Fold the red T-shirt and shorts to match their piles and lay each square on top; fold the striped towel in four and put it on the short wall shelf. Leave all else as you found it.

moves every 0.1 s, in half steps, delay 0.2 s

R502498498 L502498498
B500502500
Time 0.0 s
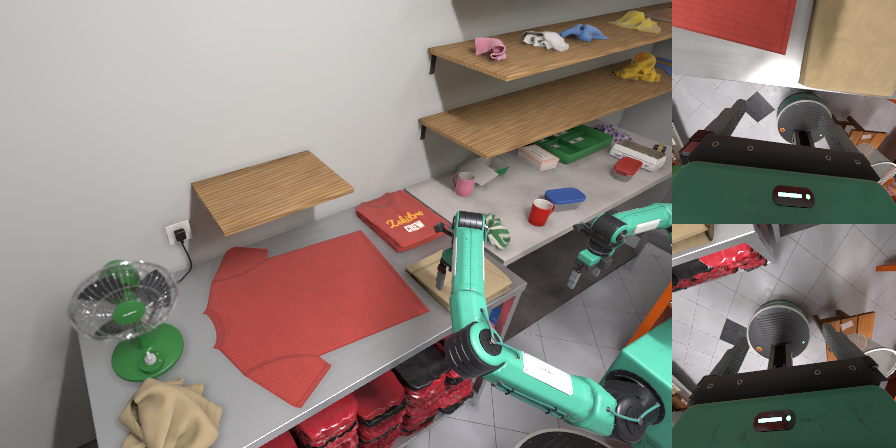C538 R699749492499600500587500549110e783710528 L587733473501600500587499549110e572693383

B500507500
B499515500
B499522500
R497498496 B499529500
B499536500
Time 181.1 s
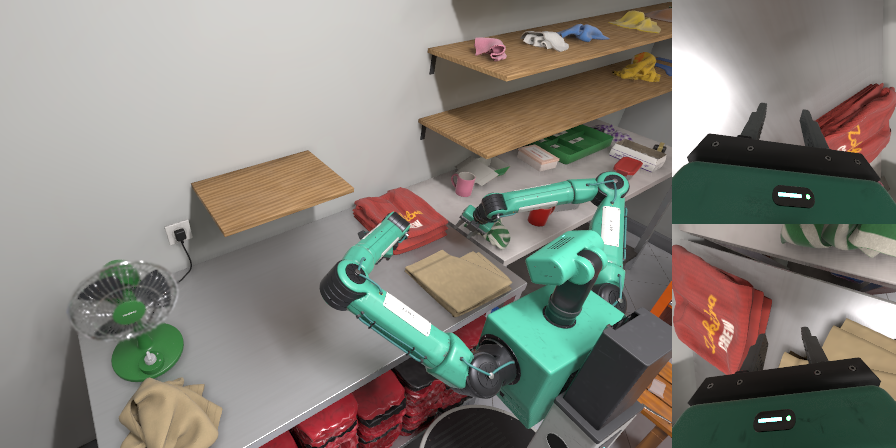C538 R617759566476587544580544458050e720693539 L528756526479590537506463593050e498689422

B492548499
B492553499
B491558499
B490562500
B489566499
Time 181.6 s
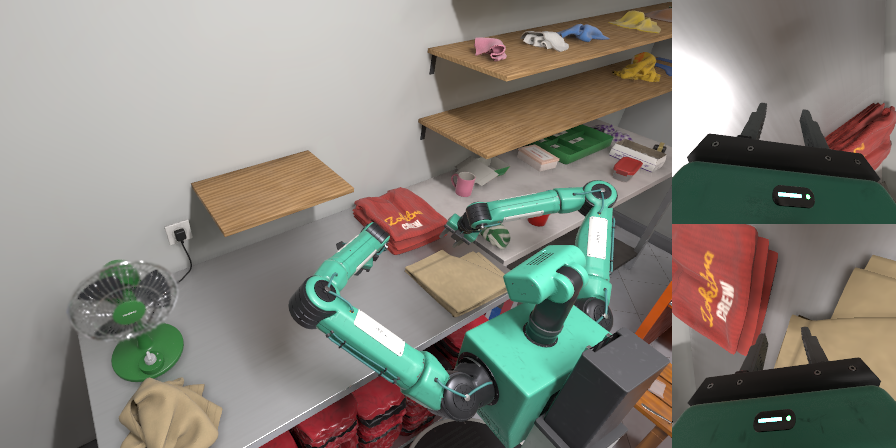C538 R600759552476587544580544458050e704694526 L511756512479590537506463593050e482689409

B489568499
B488570499
B488571500
B488572499
B488572499
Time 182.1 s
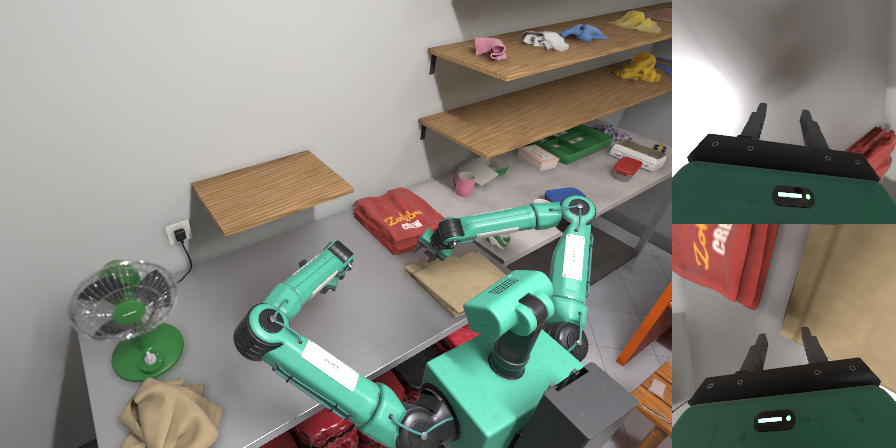C538 R569759528476587544579544458050e670694499 L480756487479590537506463593050e448689383

B489570499
B489567499
B489565499
B490562500
B491557500
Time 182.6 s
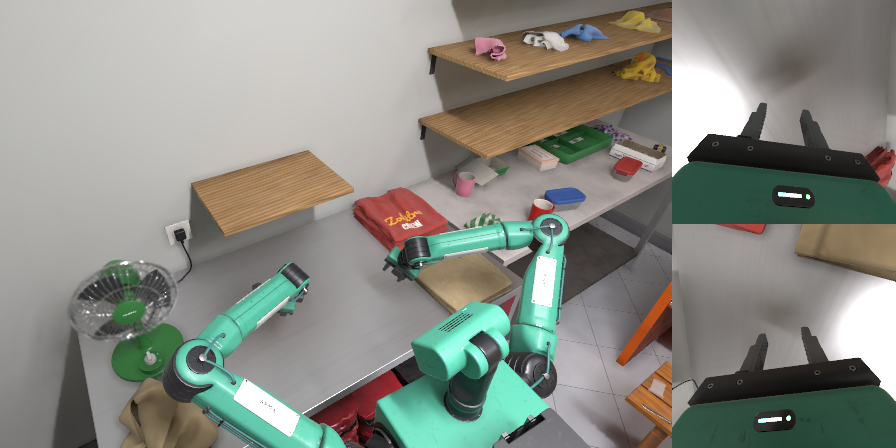C538 R539759504476587544579543457050e641694475 L450756464479590537507463593050e418689360

B492552499
B493546499
L504498499 B493540500
B494534500
B496527499
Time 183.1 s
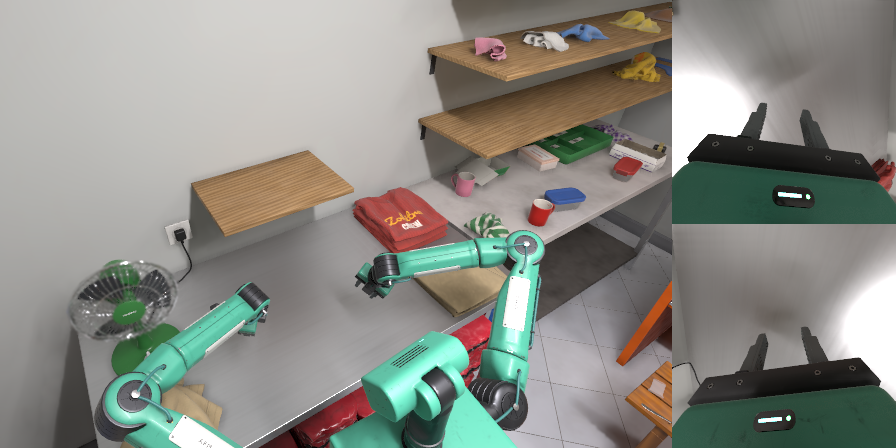C538 R518758488476587544579543457050e623694461 L429756448479590538507463593050e400689346

B497520499
B498512500
hold
hold
hold
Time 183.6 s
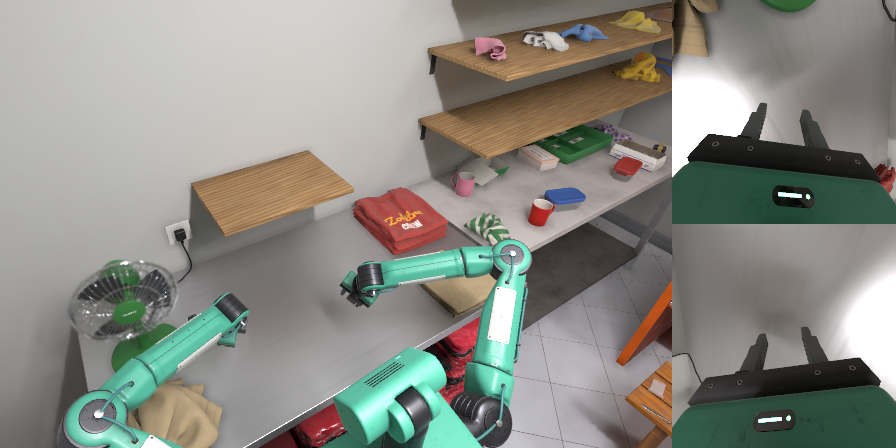C538 R508759479476587544579543457050e613694453 L418756440480590538507463593050e389689338

hold
hold
R499494484497496496500 L493498481494514501500
R501492469492490491503 L484496466486528502497
R502488461492488489500 L479496457484534503500
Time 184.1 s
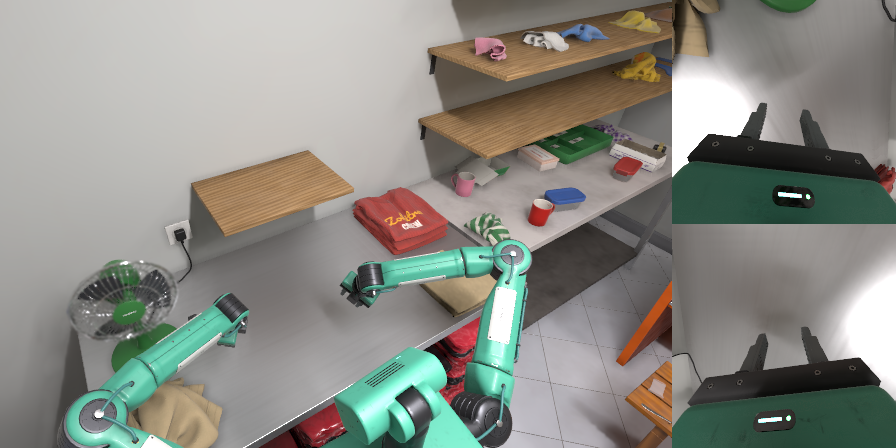C538 R508759479476587544579543457050e613693453 L419756440480591537508464593050e389689337

R500488464492488491500 L481498459484534503500
R502490465490488491500 L484498462482534503500
R505492467490488489504 L484498464482534503500
R505490469492488489500 L484498466482534503500
R505490469492488489500 L484500466482534503497e494506489
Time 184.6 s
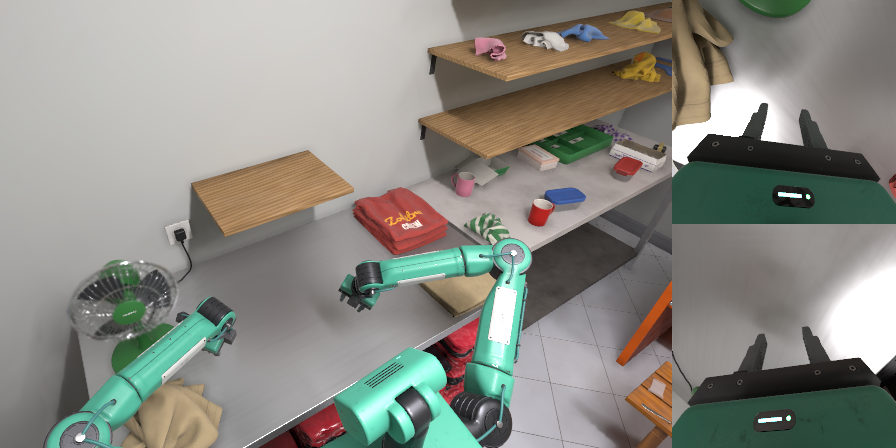C538 R509756470480592534587533464057e611691452 L414755429488595528538478590047e384694328

R507490470490488489500 L485500468482534503500
R509490470490488491503 L485500470484534503500
R510488472492488491500e497492496 L486500474484534503500
R512488474492488491500e497492494 L484500476484534503500
R514488473490488491500e500496498 L486502478488536502500
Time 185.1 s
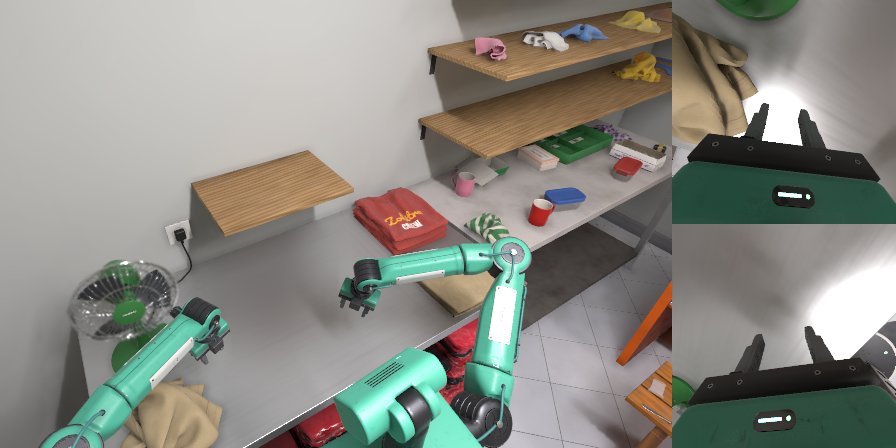C538 R510754463485595526593523471060e611690452 L410756422493598518563491577044e382696325

R516490475489488492504 L487504480492536499500
R514488475489486492500 L487508482492536499500
R514488473489486492500 L487516482492536499500
R514488473489488492500 L489520482492538499500
R514488475489488492504 L489522484494538499500e495512497
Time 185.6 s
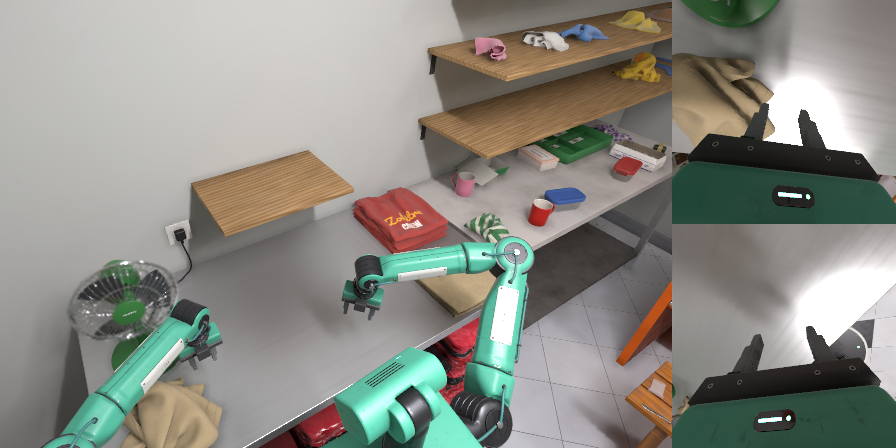C538 R513751457490598516597513481064e611689451 L406757416497600509585498552044e380700323

R514486475489486492500 L490524485494536501500
R514486475489486492500 L490528485494536501500
R514488475489488492500 L492530487492538499500
R513488478490488491500e496494499 L492530489492534499500
R508492487493492495500 L497518494496522499500
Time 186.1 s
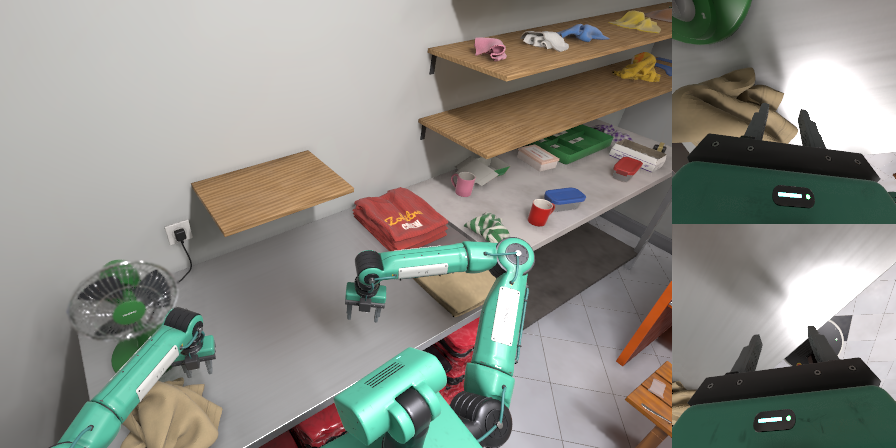C538 R517748450496600505600504492068e612690451 L403764412499600504598500520044e378704321

R505496493498498498503
R504498497500500500500
hold
hold
hold
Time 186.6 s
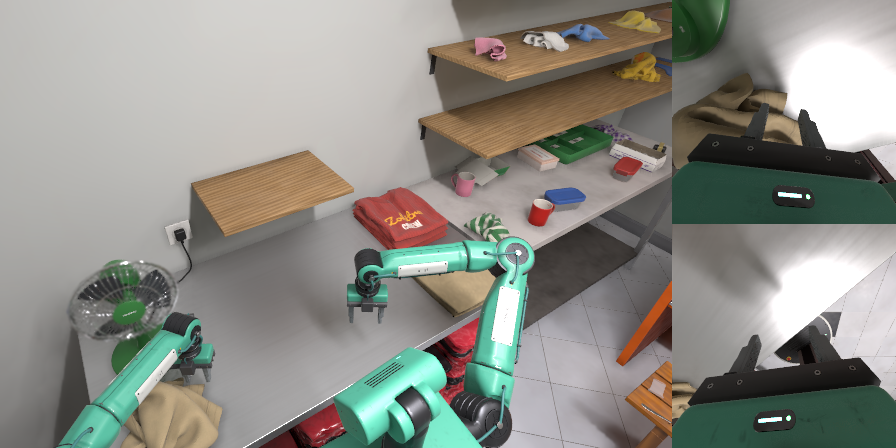C538 R519747447500600500600500498071e611689450 L401768411501600500600499503044e377707322

hold
hold
R502502500
hold
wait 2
L498508498501500504497
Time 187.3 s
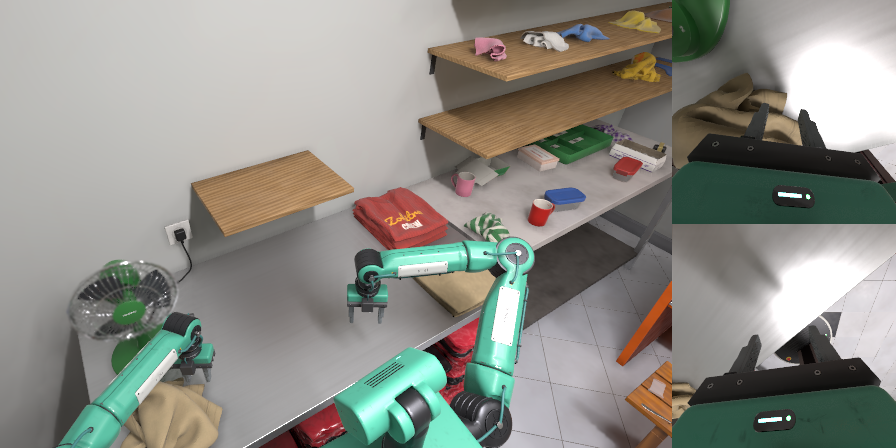C538 R519747448500600500600500498071e611689451 L401768411500600500600500503044e377707322

L496518499499500506500
L496524499499500506500
L496524501501500506495
L496524499501500506500
L496522499501500506500
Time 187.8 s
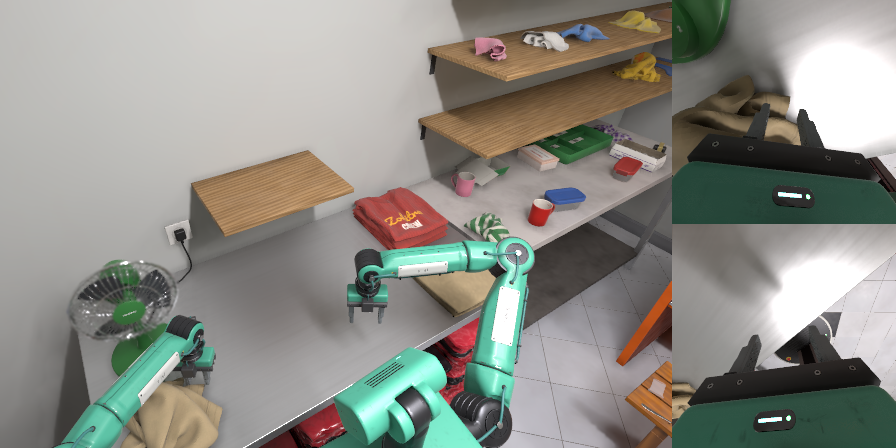C538 R519747448500600500600500498071e611689451 L400773411497600500600503503036e377707323

L498512498
L500504498500500502500
hold
hold
hold
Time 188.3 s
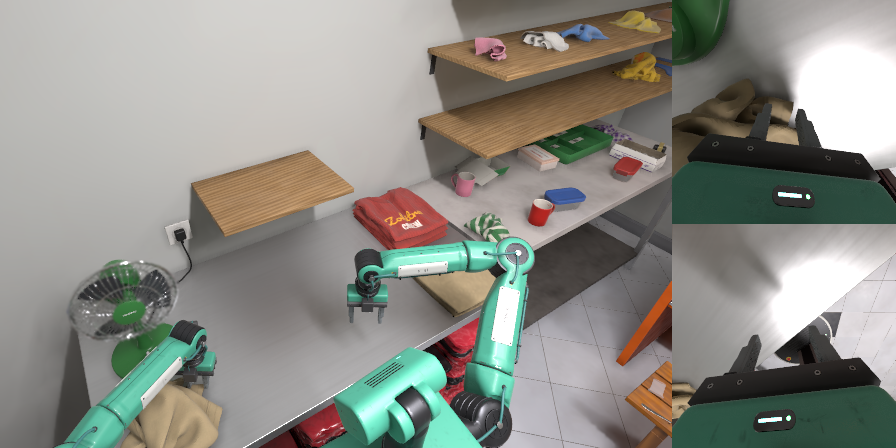C538 R519747447500600500600500498071e611689451 L399777411493600500600507503036e377709323

hold
L500498500
L500498502
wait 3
L502506498e503494506
L502514498e501500508
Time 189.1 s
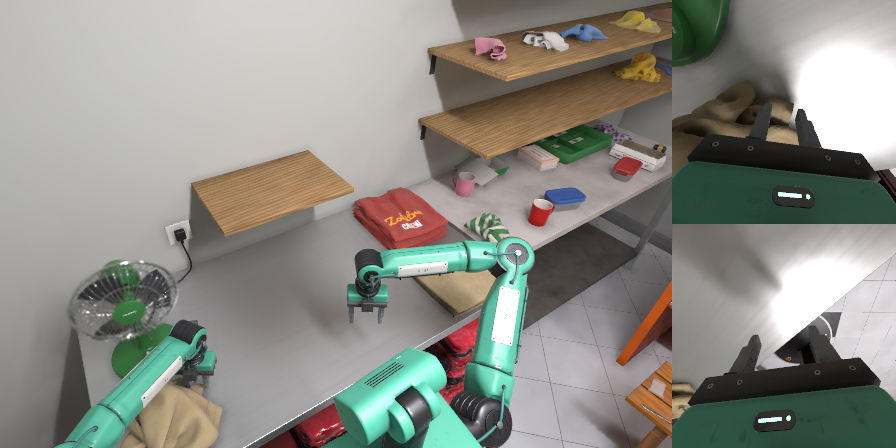C538 R519747448500600500600500498071e611689451 L399777412493600500600507503036e377709324

L502518500e499506508
L502518498
L502518498
L502516498
L502510500
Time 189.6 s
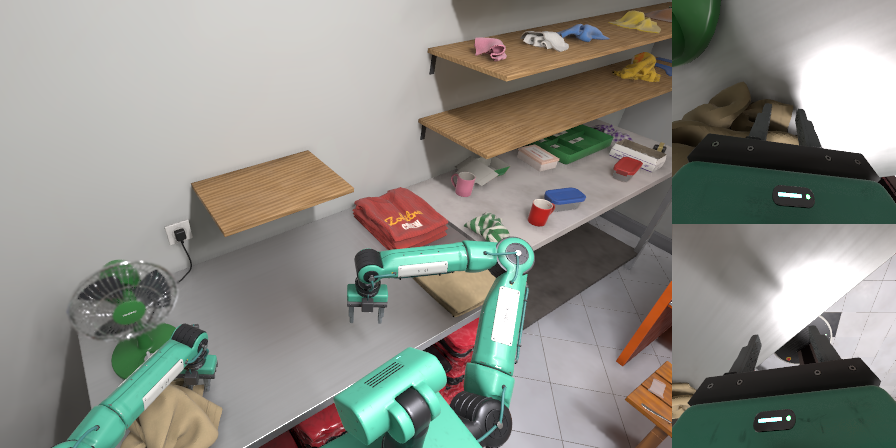C538 R519747448500600500600500498071e611689451 L399782412493600500600507503036e377709324

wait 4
L500504498
hold
hold
L500504498500500500495
hold
hold
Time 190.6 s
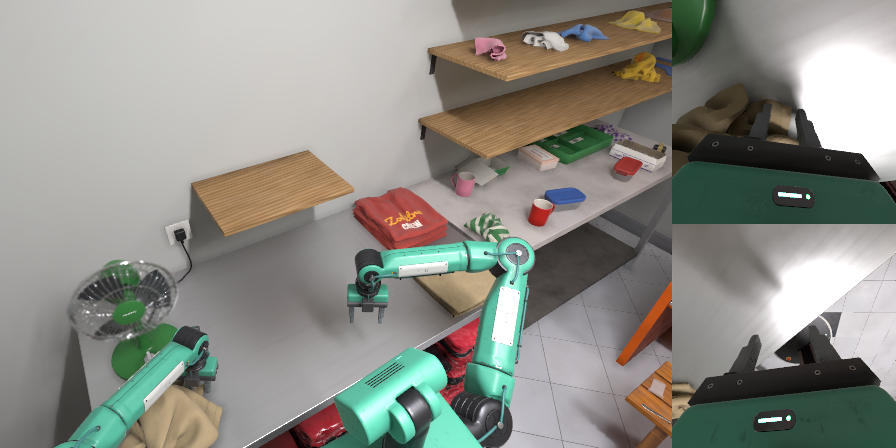C538 R519747447500600500600500498071e611689451 L399783412493600500600507503035e377710325

hold
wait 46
L500504498500500500495
hold
L500504498500500498497
hold
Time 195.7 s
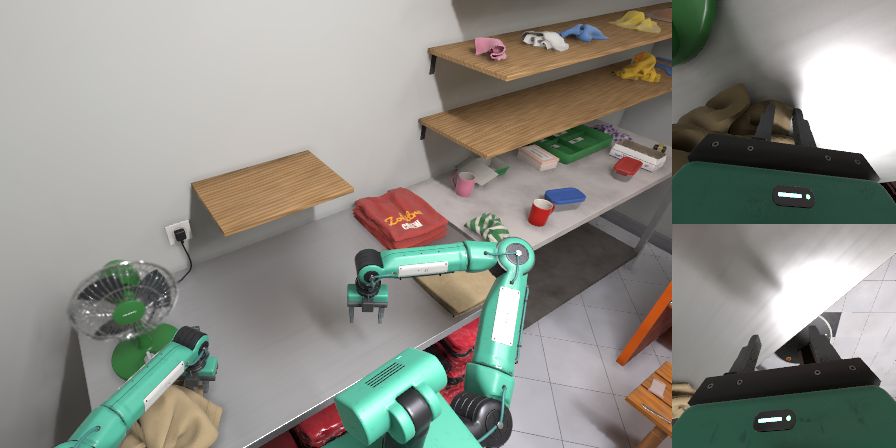C538 R519747447500600500600500498071e611689451 L399783412492600500600508503026e377710325

hold
L502504498500500500497
hold
L500504498
L500504498500500498494
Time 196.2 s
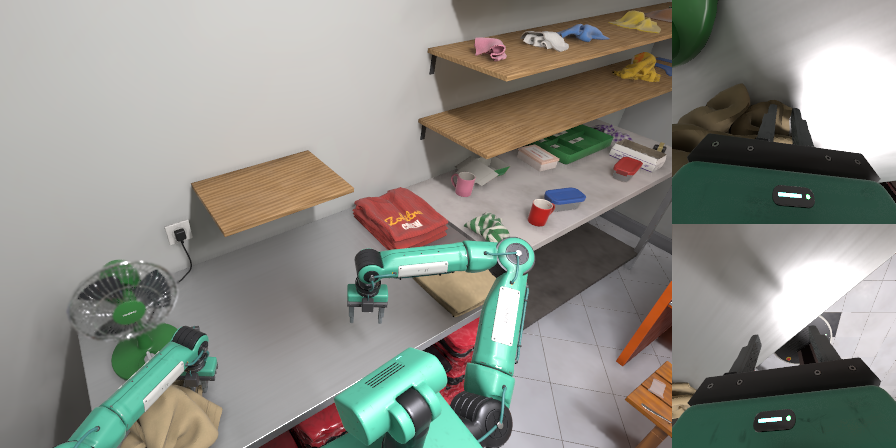C538 R519747447500600500600500498071e611689451 L399783412493600500600507503021e377710325

hold
L500504498
L500504498500500500494
hold
L500504498500500500495
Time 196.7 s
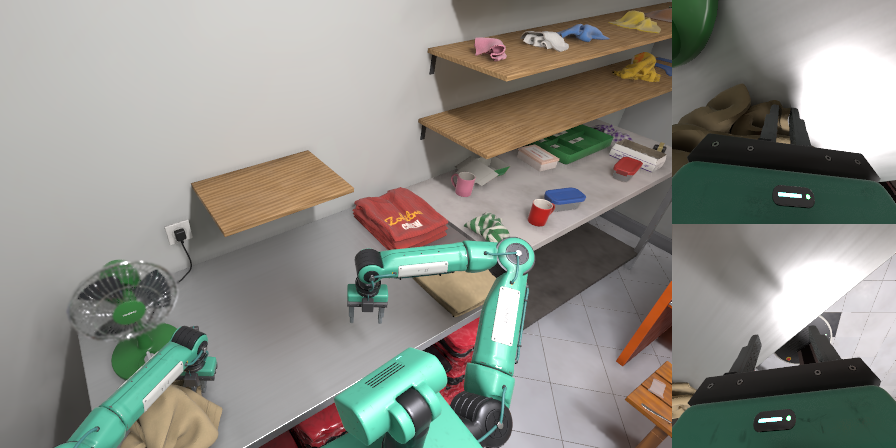C538 R519747447500600500600500498071e611689451 L399782412493600500600507503012e377710324

hold
hold
L500506498
L498506498
hold
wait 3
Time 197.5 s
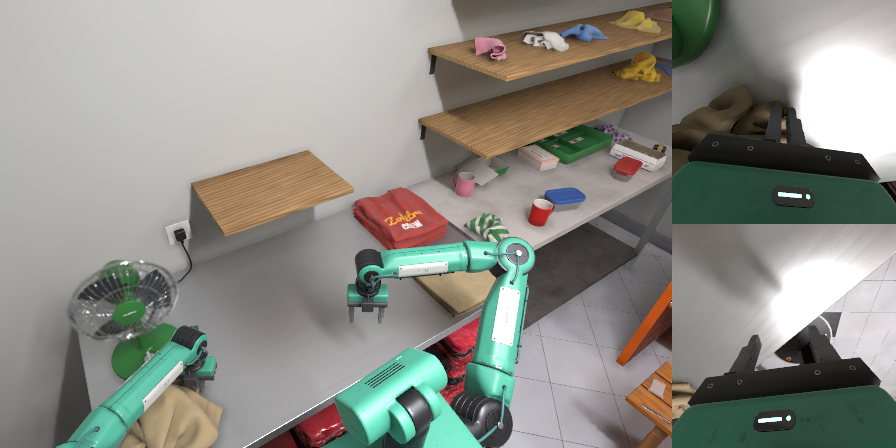C538 R519747447500600500600500498071e611689451 L398782412493600500600507503008e377710324

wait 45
R505500505496494511500 L510490500499492496500
R510502513491490520500 L523476502499484492500
R515504518489490520500 L532470509500484490500
R515504518491490518500 L536468512501486492495
R513504518493490519500 L539472516501482496500e510482525
R511506518492490524500 L542474520502474498500e515474532
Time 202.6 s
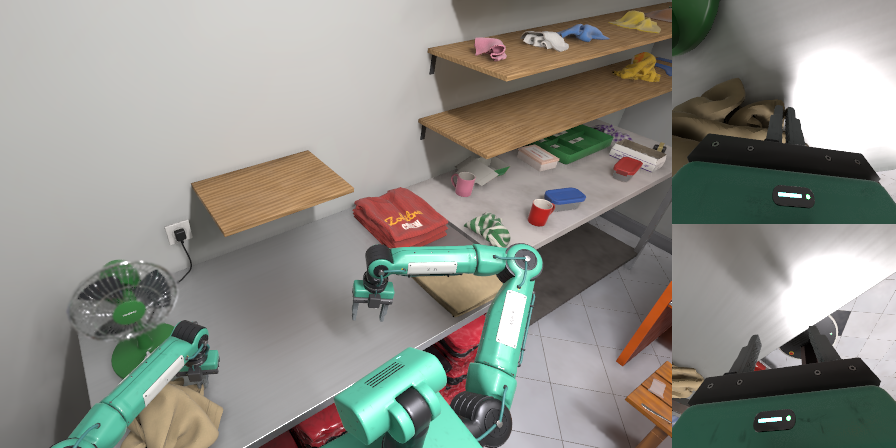C538 R521748451487599493599513505071e621697451 L404777414499600500599501514005e377708326

R511508518492492524500 L550478522500472498500
R511508518491492522500 L555480527500474500500
R509506517493492519500 L557482529500474500500
R509506517493492519500 L557482529502476500500
R509508517493494519500 L557482527502476498500e526476546
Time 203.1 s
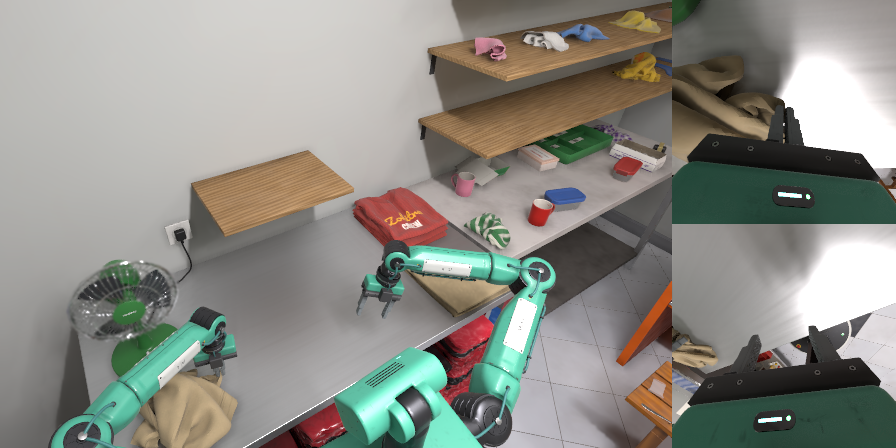C538 R523750456468593484593534512071e632709450 L417772421500600500593501537003e382702336

R509508517493494519500 L555480527502476498500e530474546
R509508519493492519500 L555476526500474500500
R509510521491492522500 L553474524500472500500
R509508521494492523500e523528490 L544468519500468500500
R509508519494492523500e521526491 L535460515500464500500
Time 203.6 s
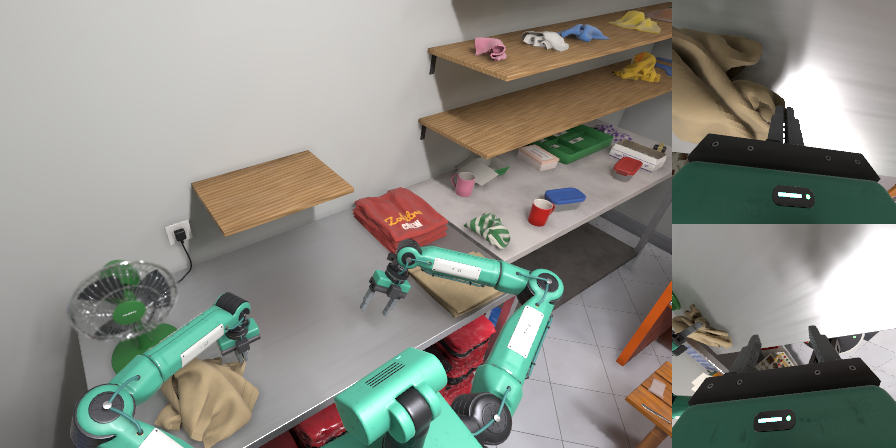C538 R526753462453585475585551515071e640718448 L432766428500600500581500558003e390695348

R507508519496492523500e517526493 L528452510502462500500
R505510519496494523500 L524448508502462500500
R505510519496494523500 L522442509500464500500
R505508519496494523500 L521440507500464498500
R505508517495494521500 L517436505500462500500e529464501
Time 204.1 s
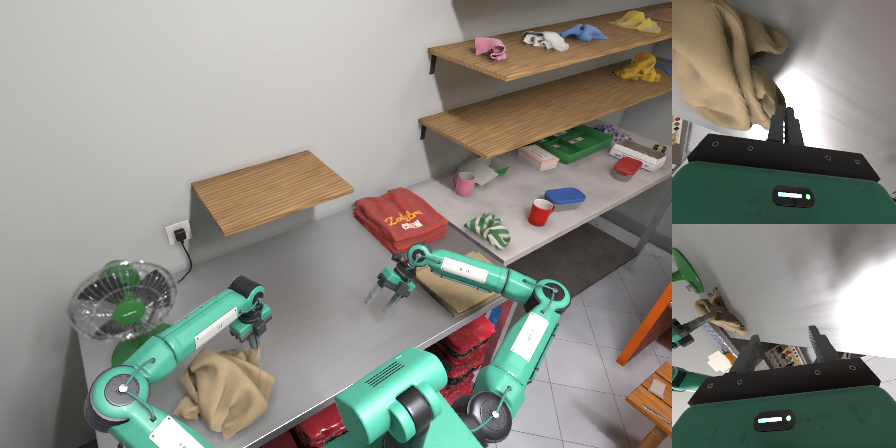C538 R528756468438571467570569517071e645725445 L440754432500600500557500582003e396687351

R503506516495494521500 L514436502500462500500e532460499
R502504514498494523500 L512436500500462500500
R504504512498494523500 L508438499500462500500
R501504508497494519500 L504440497500464500500
R501502508497496517500 L501440496500464500500
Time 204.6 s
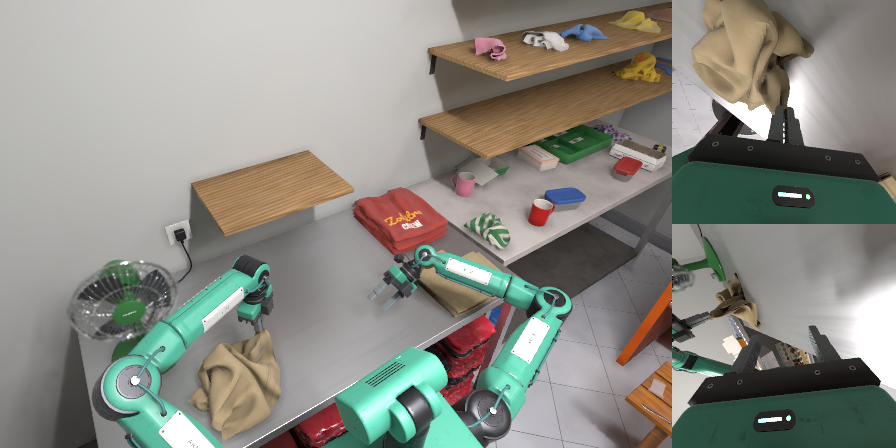C538 R529758473427556460553582518071e648731444 L444737433500600500525500597003e404677350

R501502508497498517500 L499440494500462500500
R504502510497498517500 L501440496500462500500e527470492
R503502508499498516500 L501442496500462500500e529470491
R503500506499498516500 L501444494500464500500e525474492
R500498502498498514500 L501448494500464500500
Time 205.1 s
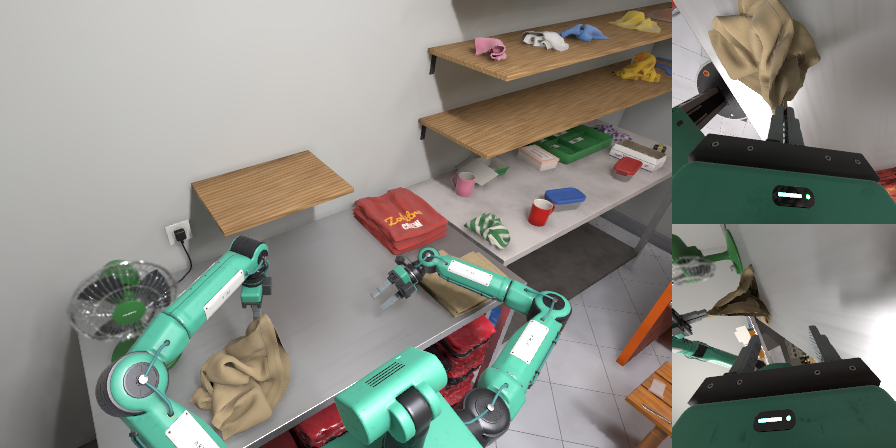C538 R530759476421543457539590518071e648735444 L444721433500600500490500600003e410670347

R498498500498496514500 L501452494502466500500
L499470496502478500500
L499488496500492500500
hold
hold
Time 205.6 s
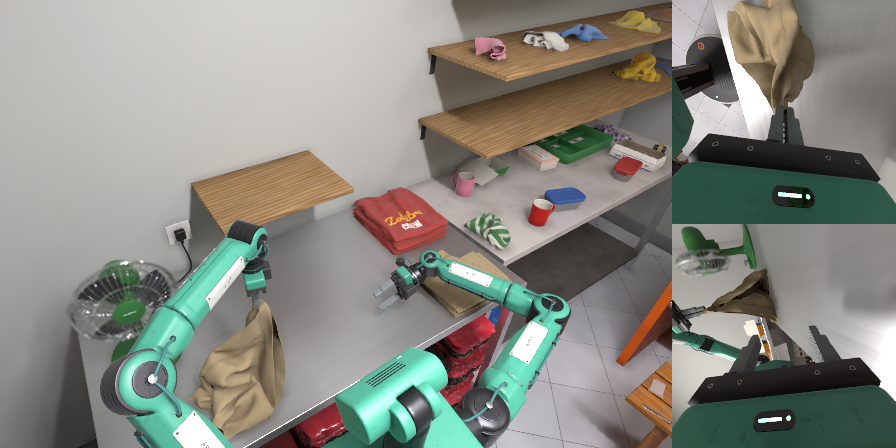C538 R530759477418535455530594517071e648737444 L444712432500600500468500595003e414666345

hold
hold
R497496496 L497498496
L497498494
hold
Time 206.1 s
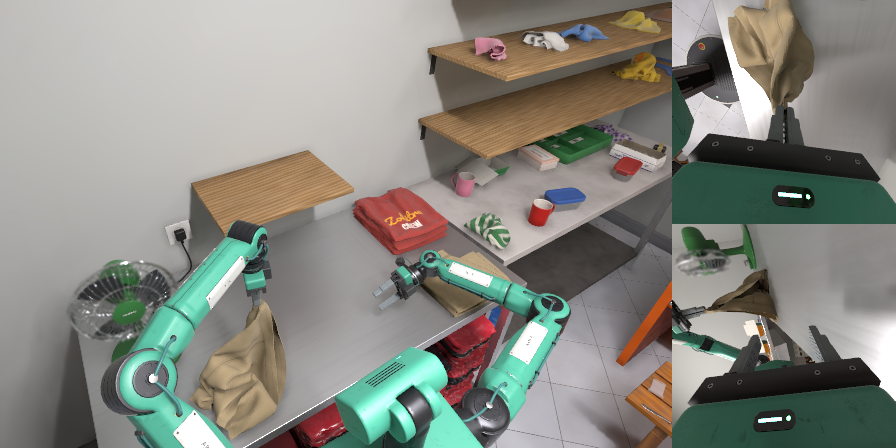C538 R530759477418535455530594517071e648737444 L444712432500600500468500595003e414666345

R499498496
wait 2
R500496498 L500496498
R500490498e498496502 L500492498e503492504
R499482496e498488502 L499484496e503484504
R499476496e498480502 L499476496e501478504
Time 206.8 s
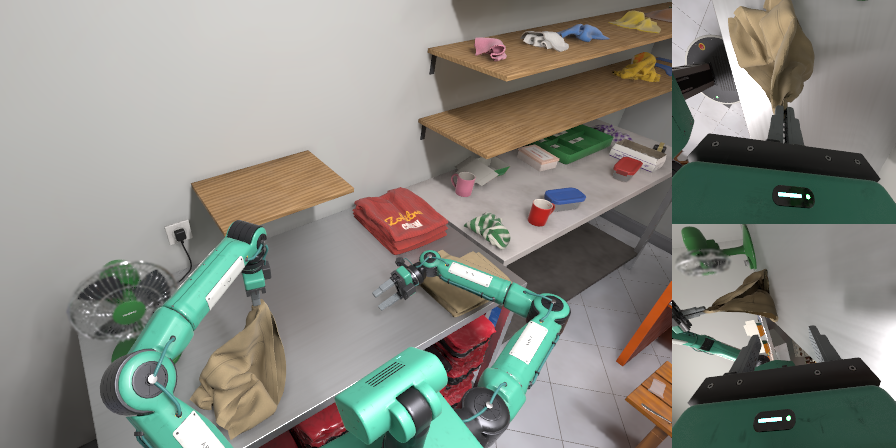C538 R530758477418535455530594517071e648737444 L444712432500600500468500595003e414666345

R499472496e496474503 L499470496e501474504
R500466498e496466503 L497466496e501468504
R500460498e496460503 L499460496e501464504
R499454496e496460503 L499452496e501462506
R499446496e496458503 L500446498e503460506
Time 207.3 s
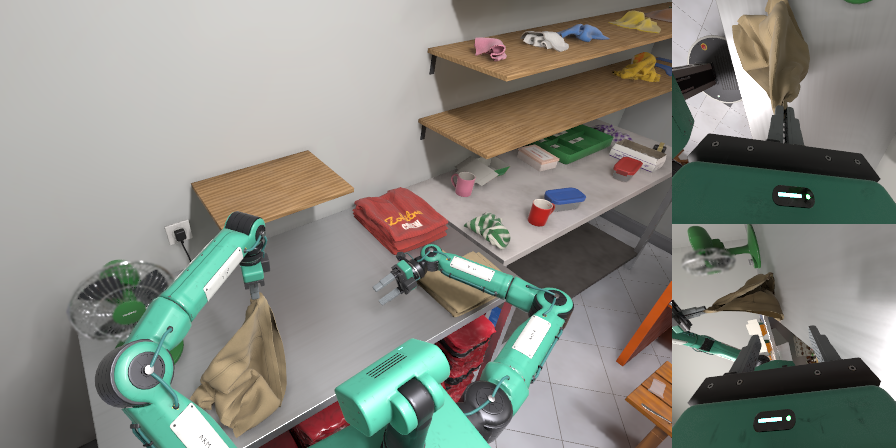C538 R530750477418535455530594517071e648728444 L444703432500600500468500595003e414657344

R500450498e496458503 L500450498e501460506
R500452498e496458503 L499452496e501458506
R497456496e496458503 L499456496e501458504
R497454496e496456503 L499454496e501460504
R499456496e496458503 L499458496e501462506
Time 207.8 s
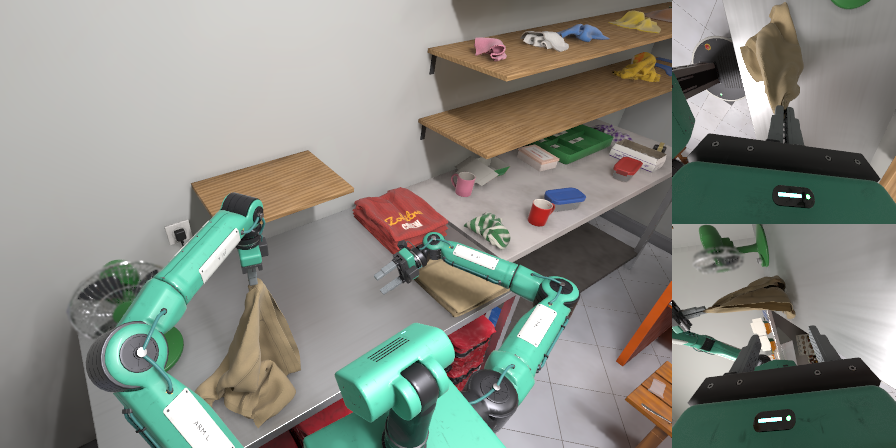C538 R530737477418535455530594517071e648717444 L444691432500600500468500595003e414645345

R500458498e496460503 L499458496e501462506
R500460498e496462503 L499458496e501462506
R500458498e496462503 L500456498e501462506
R499458496e496460503 L499458496e501462506
R499458496e496460503 L499458496e501462504
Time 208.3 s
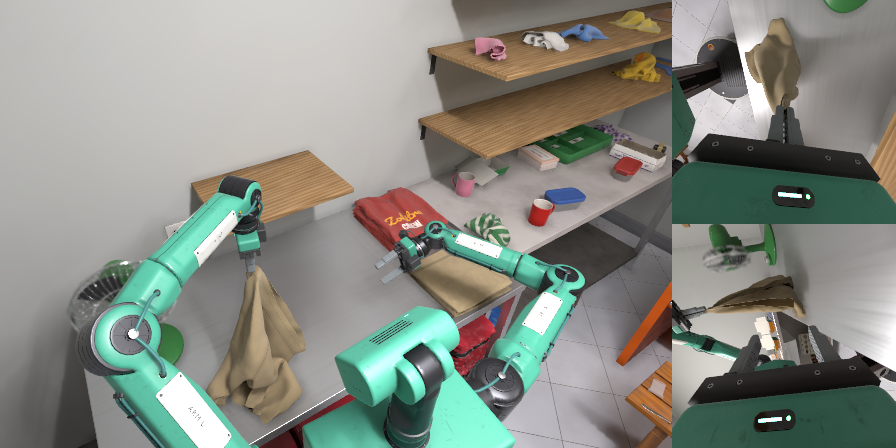C538 R530726477418535455530594517071e648706444 L444680432500600500468500595003e414634345

R499458496e496460503 L499458496e501462504
R499460496e496462503 L497458496e501462506
R500458498e496462503 L499460496e499462506
R500454498e496458503 L499456496e501460506
R499454496e496458503 L499454496e501460506
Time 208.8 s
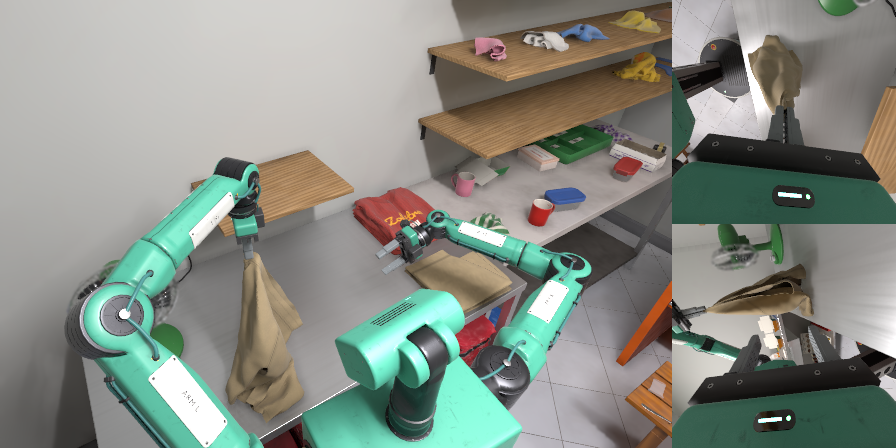C538 R530717477418535455530594517071e648697444 L444670432500600500468500595003e414626345

R499458496e496458503 L499454496e501460506
R499458496e496458503 L499458496e501460506
R497458496e497458505 L499458496e501460506
R497456496e497458505 L499454496e501460506
R499456496e496458503 L499454496e501460506
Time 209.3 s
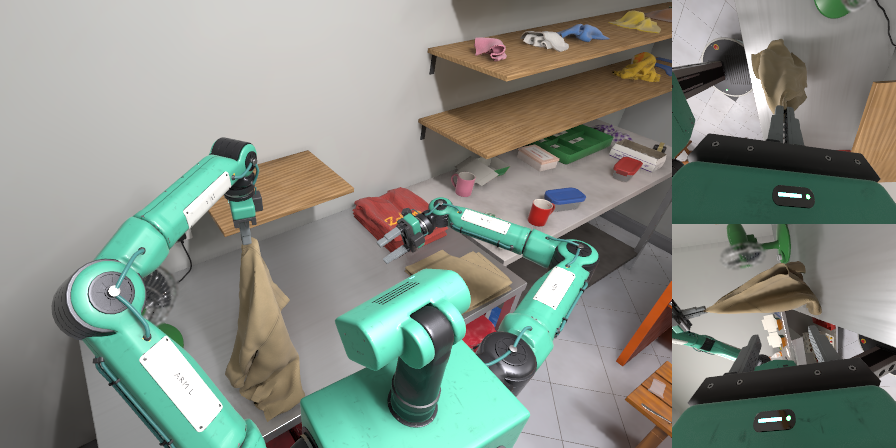C538 R530705477418535455530594517071e649686444 L444659432500600500468500595003e414614345

R499456496e496460503 L499456496e501460506
R499454496e496460503 L499456496e501460506
R500456498e496458503 L497456496e501460506
R500456498e496458503 L497454496e501460506
R499454496e496458503 L499454496e501460506
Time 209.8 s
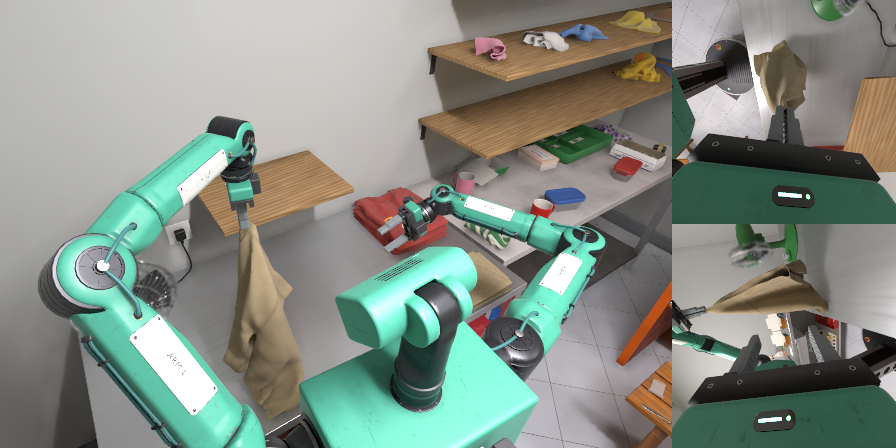C538 R530693477418535455530594517071e649673444 L444646432500600500468500595003e414601345

R499456496e496458503 L499456496e501460506
R499458496e496458503 L499458494e501460506
R499454496e496458503 L499454496e501460506
R499454496e497458505 L499454496e501460506
R499456496e497458505 L499454496e501460506
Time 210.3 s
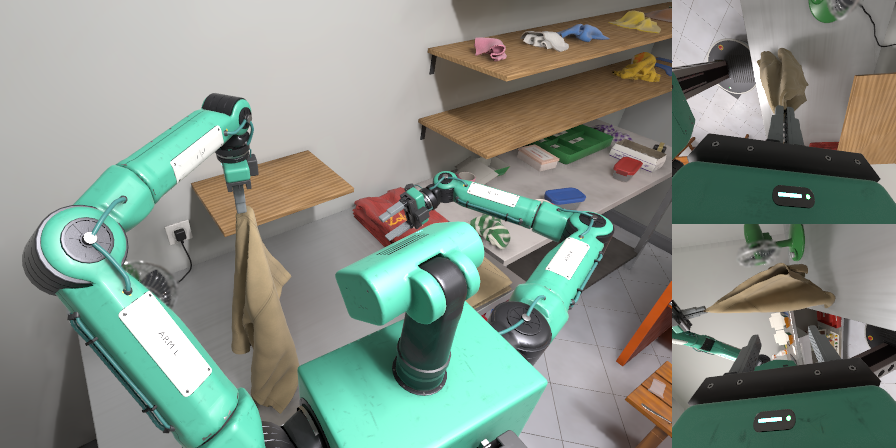C538 R530683477418535455530594517071e649664444 L444636432500600500468500595003e414592344

R499456496e495458505 L499456496e501460506
R497456496e495458505 L499456496e501460506
R497458496e495458505 L499458494e499462506
R499456496e496458503 L499456494e501462506
R499456496e496460503 L499456496e501462506
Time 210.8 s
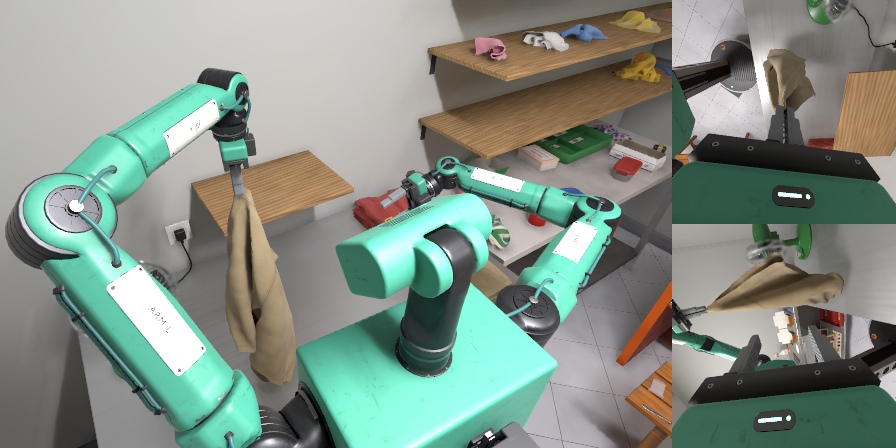C538 R530671477418535455530594517071e649652444 L444625432500600500468500595003e414580345

R499460496e496462503 L499458496e501462506
R499466496e497462505 L499462496e499462506
R499470496e497462505 L499468496e499464506
R499476496e497472505 L497476496e499474506
R499482496e497484505 L497484494e499486504
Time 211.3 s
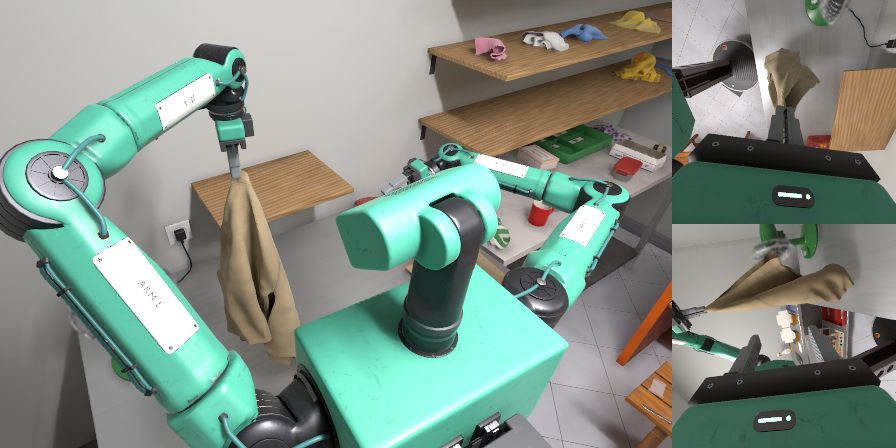C538 R530661477418535455530594517071e649639444 L444614432500600500468500595003e414567345

Re495494505 L499488494
R499494496
hold
L499496496
hold
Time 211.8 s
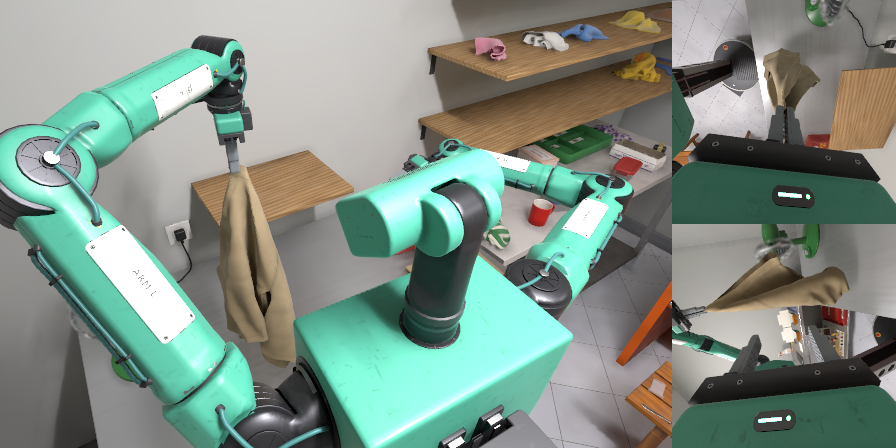C538 R530659477418535455530594517071e649637444 L444612432500600500468500595003e414565344

hold
hold
hold
R493500495491506495500 L497496494500504500500
R489502494482512489500 L497496494500510500500
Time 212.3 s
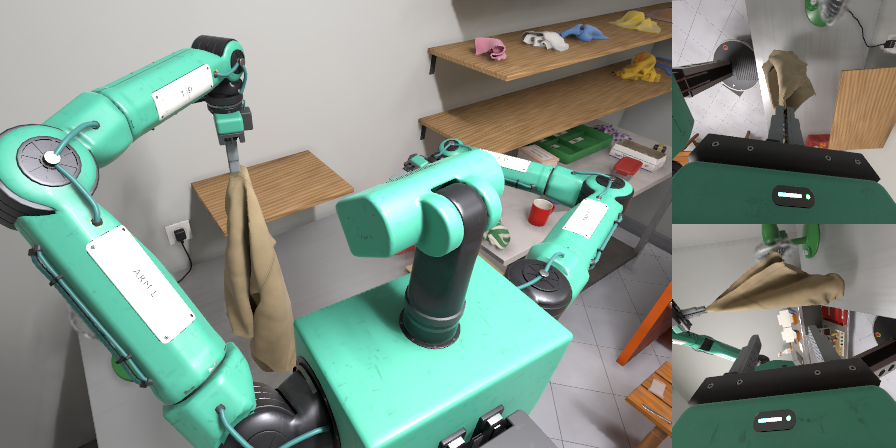C538 R530659477418535455530594517071e649637444 L444612432500600500468500595003e414565344

R486504490480512487500 L497496494500514500500
R486504490480512487500 L497496492500514500500
R487504492480514487500 L497496492500514500500
R485504492480514487500 L497496494500516500500
R484504490480512487500 L497498494500516500500
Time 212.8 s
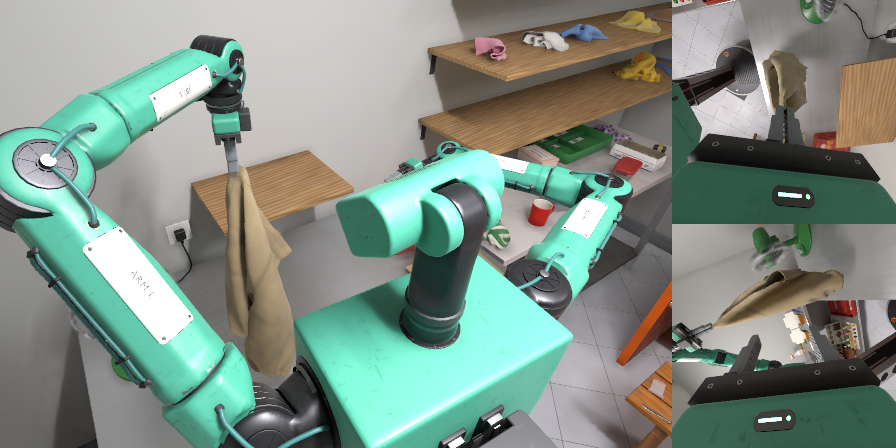C538 R527660476417536457540592498071e648637444 L443612432500600500478500598003e413566345

R482504491480512487500 L497498494502514498500
R482506491479514485500e489486508 L497496494502514498500
R482508491479514485500 L497496494500514500500
R482506489480512487500 L497496492500514500500
R480506489480512487500 L497496494500516500500e499500504
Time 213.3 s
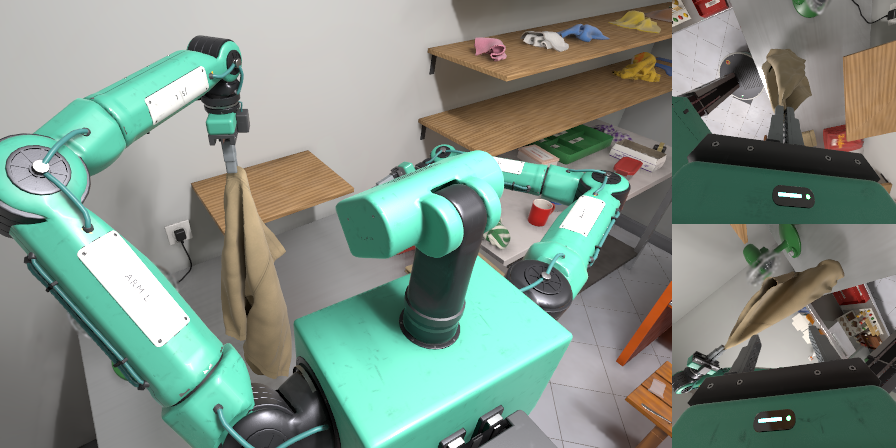C538 R522663474417538461550582473071e647635445 L443612432500600500493500600003e411569345

R480508489480514487500 L497496494500516500500
R480508489482514487500 L497496494500514500500
R480508489482512487500 L497498494500514500500
R478506489480512487500 L497498494500514500500
R476508490480514487500 L497498494500514500500
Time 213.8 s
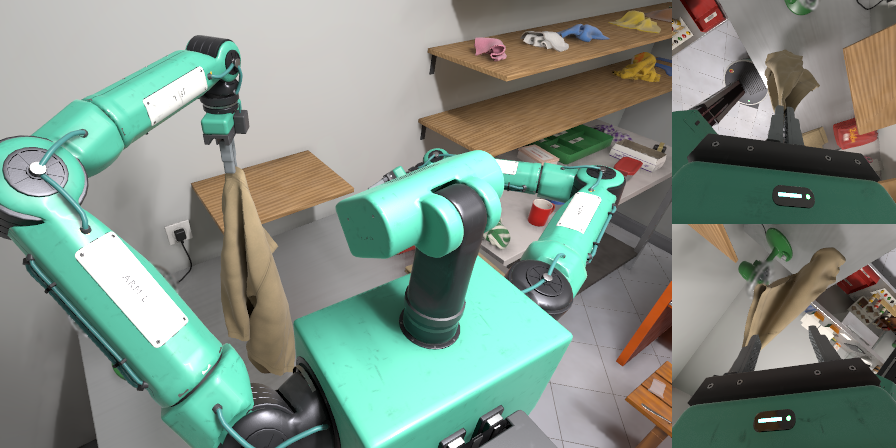C538 R517665472417541463555568452071e644633447 L442612431500600500507500600003e410569345

R478510489480516489500 L497496494500516500500
R478510487480516489500 L499496494500516500500
R476508488480514489500 L499496494500514500500
R474508488480514489500 L499496494500514500500
R474510488480516489500 L497498494500514500500
